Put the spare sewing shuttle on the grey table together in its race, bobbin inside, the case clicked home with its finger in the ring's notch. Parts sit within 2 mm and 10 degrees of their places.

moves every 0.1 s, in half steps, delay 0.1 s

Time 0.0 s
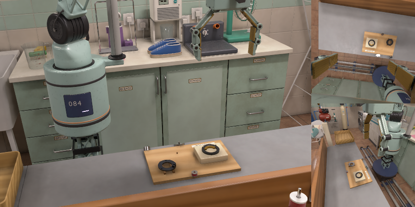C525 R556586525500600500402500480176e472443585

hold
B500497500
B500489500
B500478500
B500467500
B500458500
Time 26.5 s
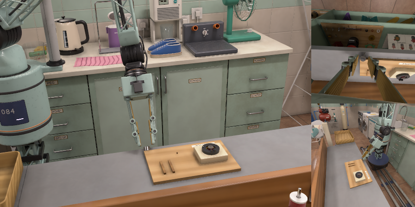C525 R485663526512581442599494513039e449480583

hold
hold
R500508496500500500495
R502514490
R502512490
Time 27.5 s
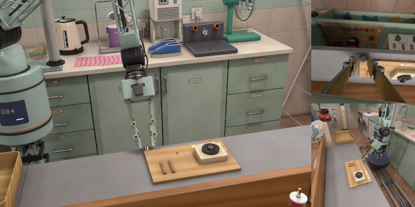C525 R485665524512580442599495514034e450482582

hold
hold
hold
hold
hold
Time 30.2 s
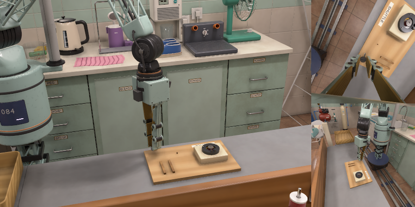C525 R493659514501600493550493414023e435478556

R505516496508516499500
R499516498
hold
hold
hold
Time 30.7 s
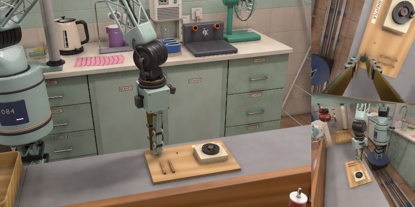C525 R494663513501600500537500407023e436483551

hold
R500500500500500500514
hold
hold
hold
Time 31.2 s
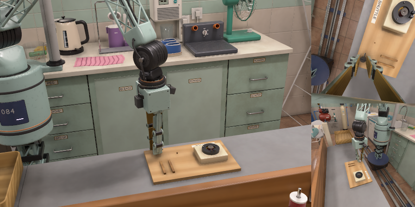C525 R494663513500600500537500407031e436483551

R500496500
R500488500
R502482499500502500500
R505486502500512500500
R510494502501520502500
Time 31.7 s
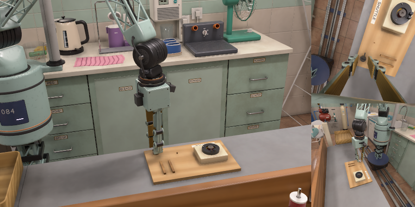C525 R495660513501600500537500407038e435481551

R510498502501522502500
R507500501500520500500
R504500500
hold
R500502500500500500500
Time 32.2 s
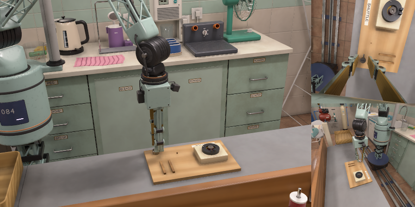C525 R497660513500600500521500402038e436482552

hold
R500500500
hold
R500502500500500500496
R500510500500502500500
R502514499
R502512499
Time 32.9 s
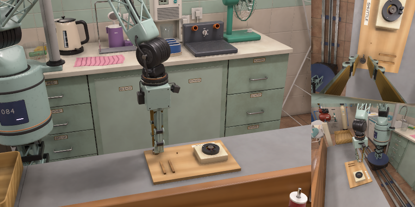C525 R497661513500600500520500402034e436482552

R500506500
hold
R500500500500500500466
hold
hold
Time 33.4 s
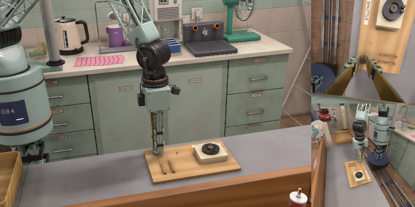C525 R497662513500600500520500402024e437483551

hold
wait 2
R500484500
R502464499500502500500
R510444498500510500500
R522442495500520500500
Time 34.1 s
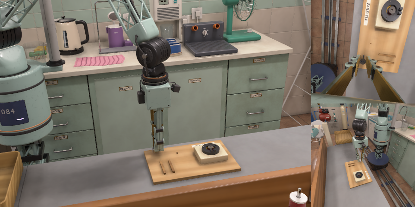C525 R497658513500600500519500402023e435481552

R538458493501536502500
R554482490501552502500
R571500487500564500500
R579502486499572498500
R581502485499574498500
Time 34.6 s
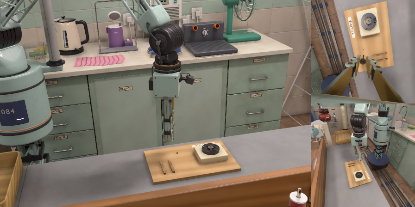C525 R509649511499600501479500402023e438482554

R581502485498574496500
R581502485498576496500
R581502485498576496500
R578504484498572496500
R568504486497564497500
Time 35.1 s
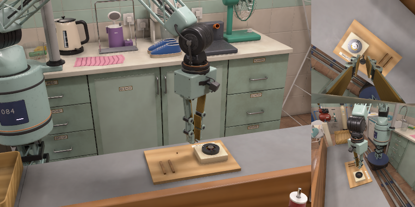C525 R531649506499600501420499441023e448497553

R554506490497552497500
R536512493498532496500
R518516497498516496500
hold
R500504500
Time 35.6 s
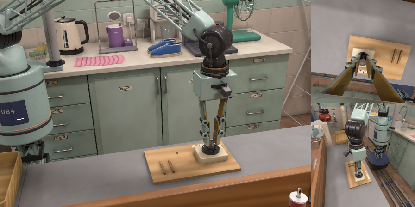C525 R543651503499600500402499478023e454508553

hold
hold
hold
R500504500
R500508500
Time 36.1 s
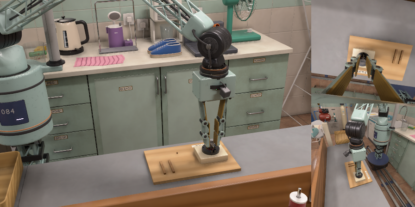C525 R543652503500600500402500478023e454507553

R500512500
R500510500
R500506500
hold
hold
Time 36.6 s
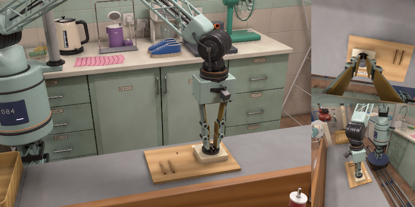C525 R543654503500600500402500478023e455509552

R500502500
R500506500
R500508500
R500508500
hold
hold
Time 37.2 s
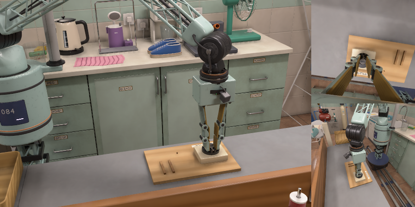C525 R543656503500600500402500478023e455510552

R500506500
R500512500
R500516500
R500522500
R500524500
R500528500
R500530500
